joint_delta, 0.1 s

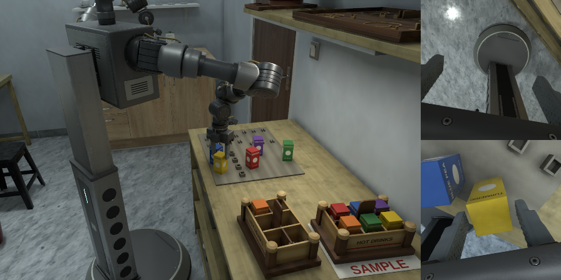R joints 74 52 -114 130 -66 -31 -28, 314 -321 97, 0 0 -100, 19 -98 0, 58. L joints 136 29 -111 144 -59 25 -156, 339 190 416, 0 0 -100, 0 -100 0, 110. Torso joints 866. Base. Camera -519 -1152 770, 61 65 -46, 72 -69 -2

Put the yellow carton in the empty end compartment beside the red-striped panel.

R490498501491508494491500 B500500500
